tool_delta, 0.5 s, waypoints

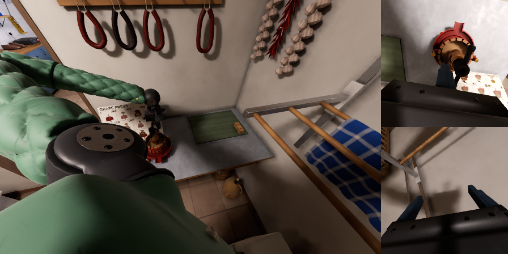R 619 -19 -310, 64 74 18, -1 -23 97, 110. L -195 563 544, 0 100 0, -99 0 -17, 0. Base. Head 46 46. Camera 1620, 0 72 69, 100 0 0

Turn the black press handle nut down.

R500498499500500500500 L540536518500500473500
